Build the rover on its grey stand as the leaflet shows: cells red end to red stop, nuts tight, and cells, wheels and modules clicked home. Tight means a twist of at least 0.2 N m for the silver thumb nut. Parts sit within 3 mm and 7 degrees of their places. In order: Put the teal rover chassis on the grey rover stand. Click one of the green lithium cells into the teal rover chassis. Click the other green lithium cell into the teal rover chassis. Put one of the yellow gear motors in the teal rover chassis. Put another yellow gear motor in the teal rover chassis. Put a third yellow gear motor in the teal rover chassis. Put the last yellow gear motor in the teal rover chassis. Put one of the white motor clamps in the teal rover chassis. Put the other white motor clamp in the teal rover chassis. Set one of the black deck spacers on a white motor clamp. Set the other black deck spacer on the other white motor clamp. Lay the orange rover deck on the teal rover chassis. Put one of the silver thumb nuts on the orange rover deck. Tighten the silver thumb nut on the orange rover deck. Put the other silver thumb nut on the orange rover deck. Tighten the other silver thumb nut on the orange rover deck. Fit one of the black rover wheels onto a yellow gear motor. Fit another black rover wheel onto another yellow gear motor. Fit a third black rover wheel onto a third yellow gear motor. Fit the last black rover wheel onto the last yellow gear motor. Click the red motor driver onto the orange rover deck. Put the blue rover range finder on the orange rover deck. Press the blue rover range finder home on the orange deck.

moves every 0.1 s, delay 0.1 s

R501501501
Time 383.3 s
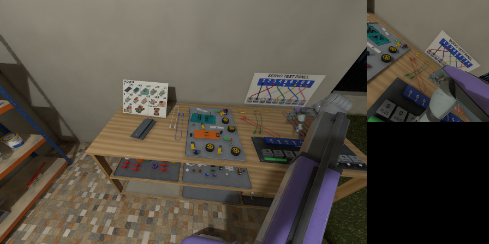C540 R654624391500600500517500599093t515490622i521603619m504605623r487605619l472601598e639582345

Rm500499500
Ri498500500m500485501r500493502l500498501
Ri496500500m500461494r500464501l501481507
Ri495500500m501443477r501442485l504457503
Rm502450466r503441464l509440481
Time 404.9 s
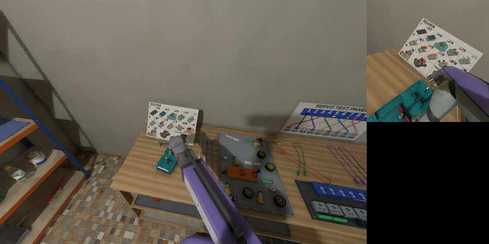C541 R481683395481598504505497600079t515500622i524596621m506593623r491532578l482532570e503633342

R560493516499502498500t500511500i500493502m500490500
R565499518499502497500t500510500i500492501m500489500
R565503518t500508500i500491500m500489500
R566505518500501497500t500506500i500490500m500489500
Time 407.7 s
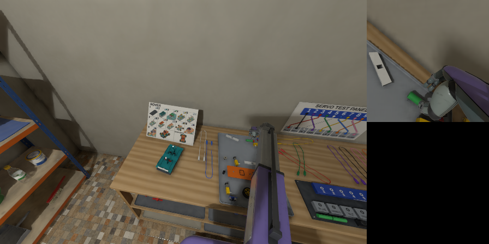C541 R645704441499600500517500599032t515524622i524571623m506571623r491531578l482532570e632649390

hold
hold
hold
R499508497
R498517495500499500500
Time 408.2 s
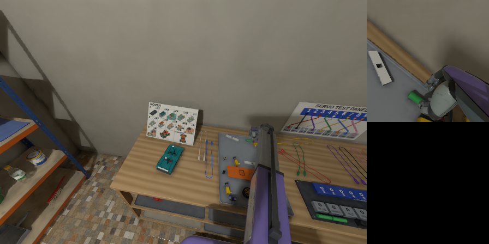C541 R644705441500600500518500598032t515524622i524571623m506571623r491531578l482532570e631650390

R499520495
R499518497
R500511499
hold
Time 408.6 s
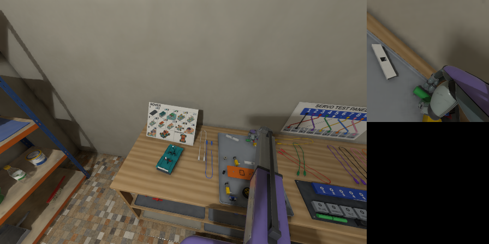C541 R644712439500600499517501599032t515524622i524571623m506571623r491531578l482532570e631656389

R500500499
Rt500502500m500498500
Rt500506500i500497500m500494500
Rt500509500i500493500m500491500
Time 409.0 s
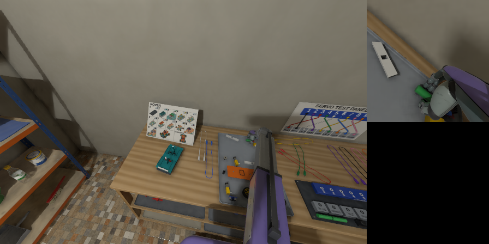C541 R644713439500600499517501599028t515526622i524570623m506569623r491531578l482532570e631657389

Rt500510500i500490500m500495500
Rt500504500i500493500m500494500
Rt500499500
Rt501506498m500497499r500500499
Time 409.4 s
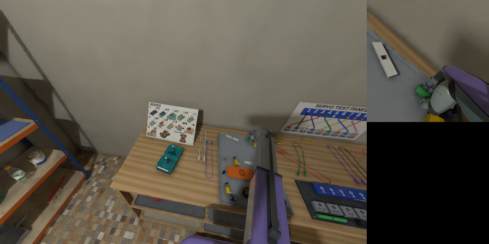C541 R644713439500600499517501599016t515531623i524562623m506562624r491531578l482532570e631657389

Rt502518493i499493498m499493496r500499496l501500498
Rt503529487i498488497m499488494l502499496
Rt504529486i498486496m499486493r500499496
Rr500499496l502499496
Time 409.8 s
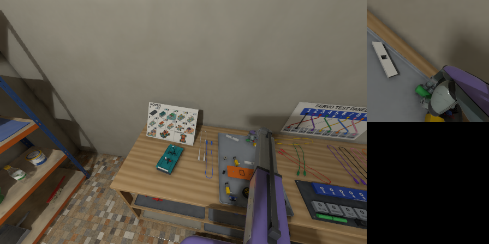C541 R644713439500600499517501599012t515534621i524562623m506562623r492530575l483531567e631657389

Rt504528487i497486496m500485493r500499496l501499496
Rr500499496l501499496
Rt503527488m499486494r500499496l501500496
Rt503526488i499487496m498487494r500499496
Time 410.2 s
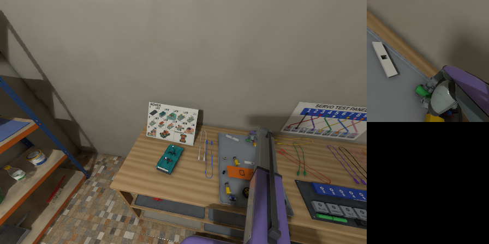C541 R644713439500600499517501599012t515534622i523561623m507561623r492529570l484530561e631657389

Rt503525489i499488496r500499496l501500498
R500493499t503523490i499489497m499488495r500499496l500500498
R500482499t503526488i498487496m499487494r500500496
R500476499t504527487i497486496m499486493l500501499
R500478499m499485493r500500497l500501499
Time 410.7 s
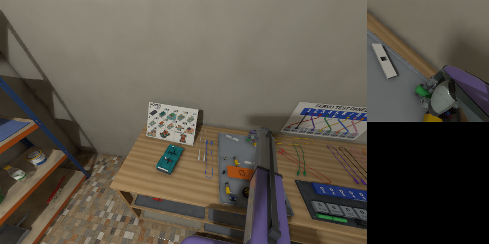C541 R644709439500600500517500599012t515534621i524562623m506562623r492528567l483530558e631652389

R500486500t504527487r500500497
R500492500i498485495
Rt503527487r500501498
hold
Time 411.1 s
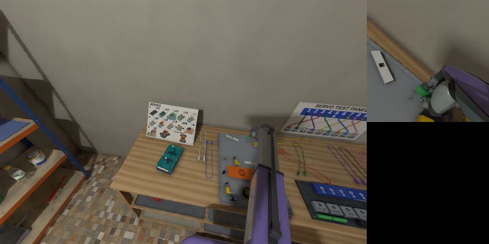C541 R644704439500600499517501599012t515534621i523562623m506561623r492528565l483531556e631649389

hold
B500503500
B501513500
B503527500
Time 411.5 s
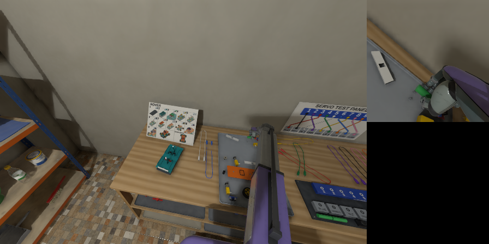C541 R643704440500600500517501599012t515535621i523562622m506561623r492529564l483531556e629649390

B504540500
B505549500
B505555500
B506559500
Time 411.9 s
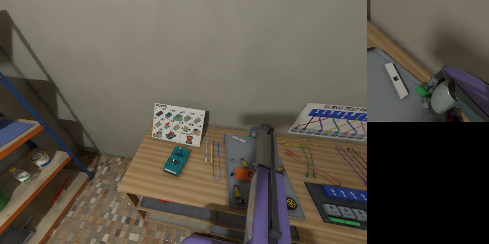C540 R635707445500600499516501599012t515535621i523562622m506561623r492529564l483531556e619651395

B506558500
B505555500
B504547500
B503536500
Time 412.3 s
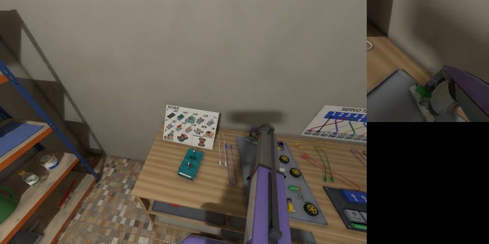C542 R636706438500600499517501599012t515535621i523562622m506561623r492529564l483531556e621651388

B502523501
Rt502526488 B500511500
hold
hold
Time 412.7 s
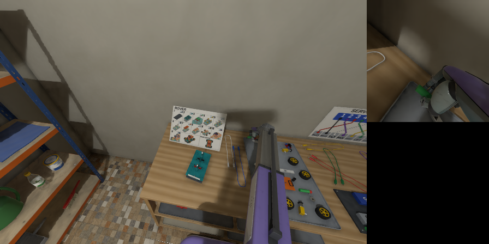C541 R639704436500600499519501598012t515534621i523562622m506561623r492529564l483531556e625649385

hold
hold
R496488497500505500500
R490477493500511500500
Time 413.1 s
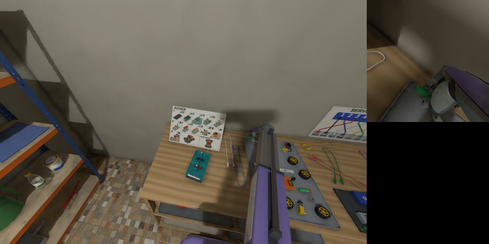C541 R638704436500600499519501598012t515534621i523562622m506561623r492529564l483531556e623648386

R474471485500518500500
R458473476500523500500
R446476470500525499500
R440480467500526499500
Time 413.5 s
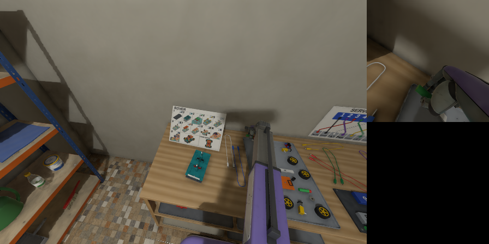C541 R626694430499600500544500590012t515534621i523562622m506561623r492529564l483531556e602639378

R438483466499525500500
R438485466499525500500
R437486465499525500500
R438488465500524500500
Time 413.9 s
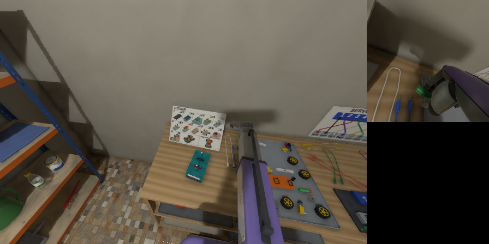C541 R601687417500600500573500569012t515534621i523562622m506561623r492529564l483531556e573633369

R438488465499524500500
R438488466499524500500
R438488466499524500500
R437488465499525500500
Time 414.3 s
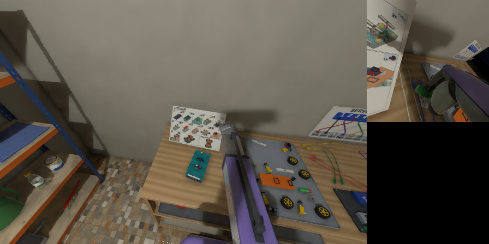C541 R576682404500600501591500541012t515534621i523562622m506561623r492529564l483531556e547629362

R438489465499525500500
R438491465499525501500
R437497465499527501500
R439504466498527501500
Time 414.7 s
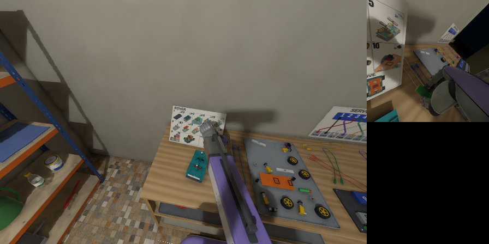C541 R551678391501600501600499507012t514534621i523562622m506561623r492529564l483531556e523627358

R445517469498527501500
R454529474498526501500
R470537483499521501500
R485537491499515501500
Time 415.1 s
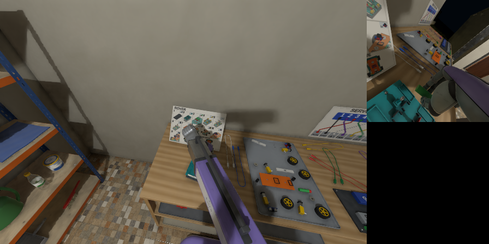C541 R530686380501600501596499471012t514534621i523562622m506561623r492529564l483531556e508635359

R495530496499509501500
R499521498499505501500
R500510498
R501503499
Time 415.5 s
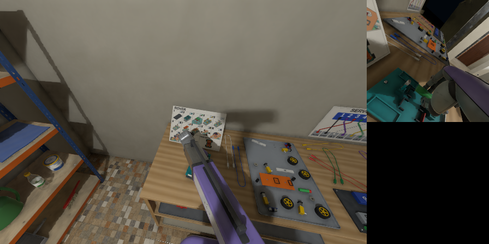C541 R527698379501600500592500460012t514534621i523562622m506562623r492529564l483531556e507643361

hold
Rm499484492
hold
hold
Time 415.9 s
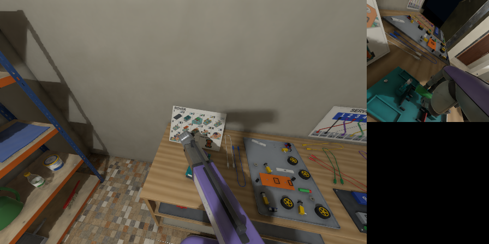C541 R527698379500600500592500460012t514534621i523562622m505561623r492529564l483531556e507643361

R501500499501500500500
R502501500504500498500
R503502501507500497500
R503503502507500498500
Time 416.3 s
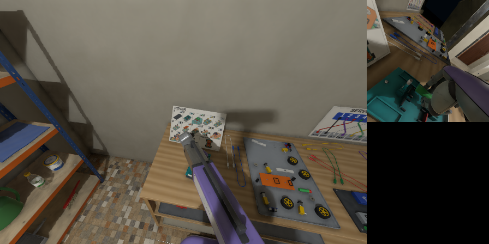C541 R528699379502600505592500460012t514534621i523562622m505561623r492529564l483531556e507644360

R502504501504500499500t502526489i499485496
R501505499
R500505498
R500505499t502525489i498487496m501486493
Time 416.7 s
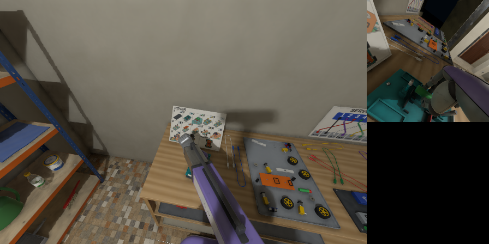C541 R528701380504600508591500460012t513533622i524560622m505561622r492529564l483531556e506646359

R501504499t502523490i498490497m501487494
R501504499t502521492i498492498m500488495
R500502497t503522491
R500502497t503523490i499490497m499487494
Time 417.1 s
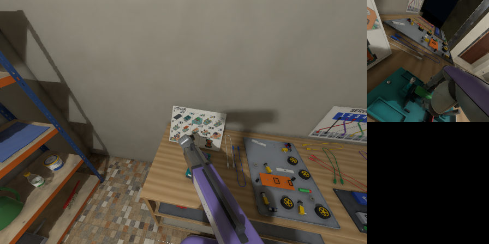C541 R528703380504600508592500460013t513533622i523560622m506561623r492529564l483531556e506647359

R500502498499500501500t503521491i499491497
R501503499497500502500t503520492m499488494
R501504500495500502500t503523490i498490497m499486493
R501504500494500502500t503527488i498488497m499485493
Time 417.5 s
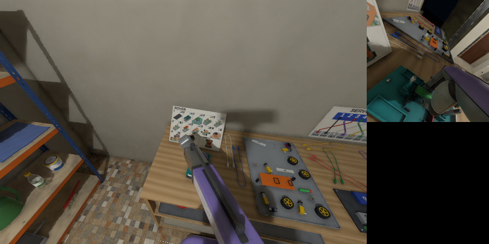C541 R528704379502600504592500460013t514533622i524561622m506561622r492529564l483531556e507648360

R501503500495500502500
R501502500i498487496
R501501499499500501500t503525489i498489496m498486493
R501499499500500500500t503523490i498490497m498487494
